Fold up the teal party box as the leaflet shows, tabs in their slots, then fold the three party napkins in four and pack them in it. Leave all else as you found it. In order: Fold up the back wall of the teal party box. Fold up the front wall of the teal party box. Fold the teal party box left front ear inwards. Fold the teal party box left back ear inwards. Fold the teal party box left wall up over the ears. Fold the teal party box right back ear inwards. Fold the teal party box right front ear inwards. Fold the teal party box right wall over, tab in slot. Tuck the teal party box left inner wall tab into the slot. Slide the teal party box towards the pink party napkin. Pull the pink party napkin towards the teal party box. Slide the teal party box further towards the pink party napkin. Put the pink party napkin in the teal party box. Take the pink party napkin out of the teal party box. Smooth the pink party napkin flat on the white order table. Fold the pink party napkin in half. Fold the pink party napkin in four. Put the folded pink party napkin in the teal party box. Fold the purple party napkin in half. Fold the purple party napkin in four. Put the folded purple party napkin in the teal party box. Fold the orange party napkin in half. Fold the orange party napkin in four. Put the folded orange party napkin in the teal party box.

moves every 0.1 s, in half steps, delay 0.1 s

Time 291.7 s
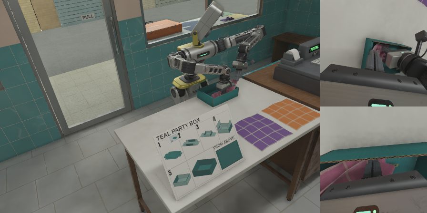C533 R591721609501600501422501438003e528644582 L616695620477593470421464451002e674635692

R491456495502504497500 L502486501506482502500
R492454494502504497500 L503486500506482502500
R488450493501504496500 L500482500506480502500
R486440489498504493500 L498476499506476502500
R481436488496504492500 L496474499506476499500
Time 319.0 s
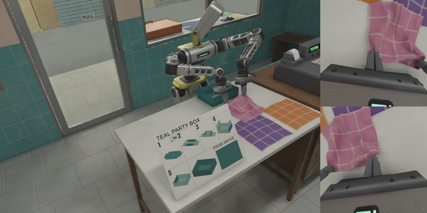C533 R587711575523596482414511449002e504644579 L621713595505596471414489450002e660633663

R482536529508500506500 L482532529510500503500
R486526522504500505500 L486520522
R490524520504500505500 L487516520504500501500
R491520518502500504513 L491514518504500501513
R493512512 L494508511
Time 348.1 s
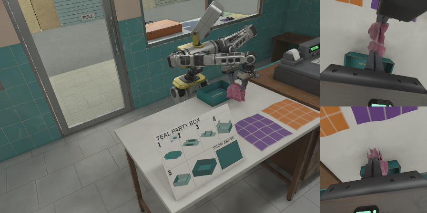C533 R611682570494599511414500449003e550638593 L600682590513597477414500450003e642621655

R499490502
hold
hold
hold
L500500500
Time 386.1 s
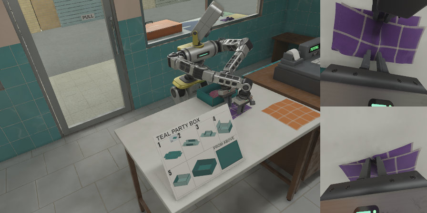C533 R607723560494599511414500449018e548659589 L594723580513597478414500449018e632640640

hold
R500502500500500500496 L500500500500500500496
hold
R500502500500500500497 L500502500500500500497
hold
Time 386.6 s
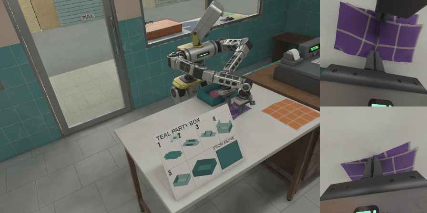C533 R607723560494599511414500449003e548659589 L594723580513597477414500449002e632640640

hold
hold
R498492499 L500492500
R498482499500498500500 L500482500501498498500e495482504
R500476500 L501474498
R500472500500498500500 L500472500500498500500
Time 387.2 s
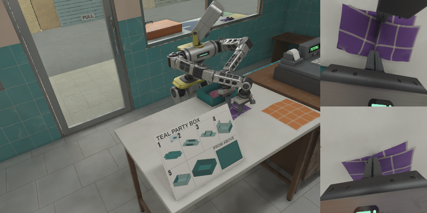C533 R606720560494599510415500448003e547657588 L594720580514597478414500449002e631637641

R500460500 L500460500
R501446498 L500446500
R500438500500502500500 L500438500
R500438500 L500440500500502500500
R498440499500502500500 L502440501
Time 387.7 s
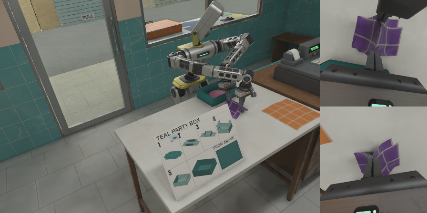C533 R606706560494599510414500448003e547650589 L594706580513597478414500449002e633631644

R498440499 L502438501e499468514
R499442504 L499442504e496468515
R497444510 L497446510
R497446513 L497448513
R499446512 L497446510
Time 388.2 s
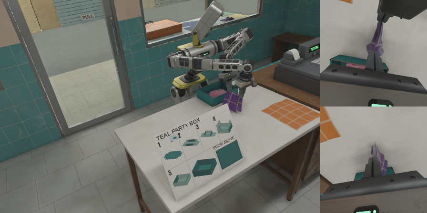C533 R606691561494599510414500449003e546642590 L594690582513597477414500449002e633623648

R499448512 L497448510
R497452510 L497450510
R498470506 L499470507
R499490502 L500490503
hold
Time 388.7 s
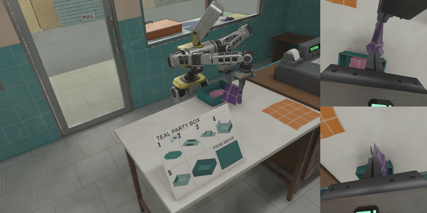C533 R605681563494599511414500449003e546637591 L594680584513597478414500449002e633620651

hold
hold
hold
hold
hold
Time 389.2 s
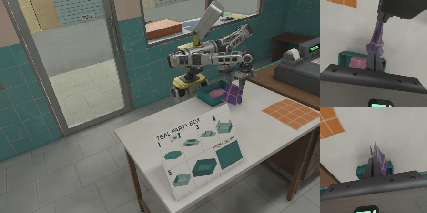C533 R605681563494599511414500449003e546637591 L594680584513597478414500449002e633620650

hold
hold
hold
hold
hold
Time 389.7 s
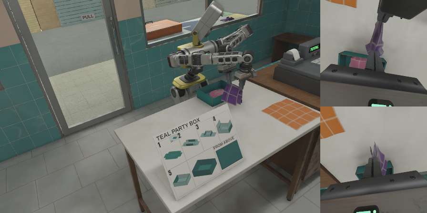C533 R605681563494599511414500449003e546637591 L594680584513597478414500449002e633620650

hold
hold
hold
R499484527 L498486526e507480518
R497470553 L497470553e517466533
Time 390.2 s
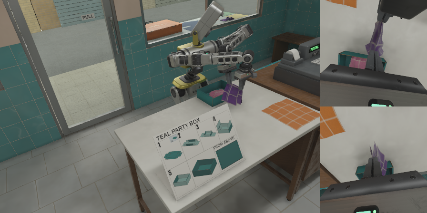C533 R605680565493599511414500449003e545636591 L594680586513597478414500449002e634618652

R495462565 L498462564e522466540
R495466562 L497466563e519472537
R495480559503500500500 L495480562504500498500e514476534
R492490562504500495500 L492492562
R492496562e472484494 L492496562504500495500
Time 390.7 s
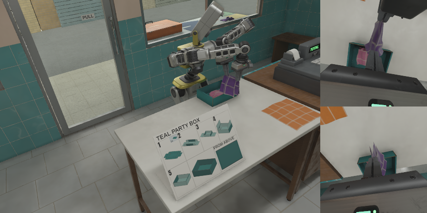C533 R604673582495599511414501449003e537630589 L592673603514597478414501449002e639611662

R492496562504500495500e475484496 L492496562504500495500
R494498564 L492498562504500495500
R492498562504500495500 L494498564
R494496561 L494498564502500497500
R494496561504500495500 L492498562504500495500
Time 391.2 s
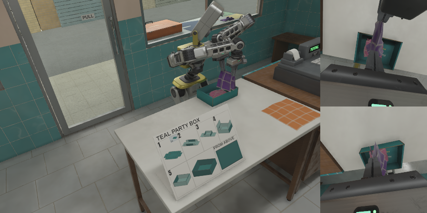C533 R602672599499599513414506449003e531627589 L591672620518596480414505449002e641606669

R496502560505500494500 L498502559505500494500e497482523
R499506557505500494500 L502506557506500492500
R503508555505500494500 L503508555506500492500
R504510554506500492500 L502510552506500492500
R509520537507500491500 L507520536506500492500
